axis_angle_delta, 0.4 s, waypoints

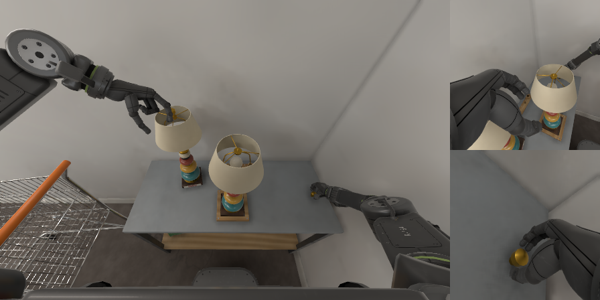R 510 -494 27, 0 0 -100, 99 -16 0, 38, tips 13 14 104, 20 64 105, 5 64 105, -8 33 56, -18 33 51. L 430 165 575, -32 -36 -88, -75 67 -1, 47, tips 12 -9 105, 20 -69 105, 5 -69 105, -8 -34 55, -18 -32 50. Base. Head 0 48. Camera 133 0 807, 67 0 -74, 0 -100 0

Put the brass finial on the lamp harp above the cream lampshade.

right position: 0.0 0.0 -0.1; rotation: -0.89 0.22 -0.40 0.1; gripper: 2.6; thumb: 0.0 0.6 0.0; index: 0.0 -0.6 0.0; middle: 0.0 -0.6 0.0; ring: 0.0 0.0 0.0; little: 0.0 0.0 0.0
left position: 0.0 0.0 0.0; rotation: -0.82 0.57 -0.05 0.1; gripper: 4.7; thumb: 0.0 0.0 0.0; index: 0.0 0.1 0.0; middle: 0.0 0.0 0.0; ring: 0.0 0.0 0.0; little: 0.1 0.0 0.0
base: 0.0 0.0 0.0
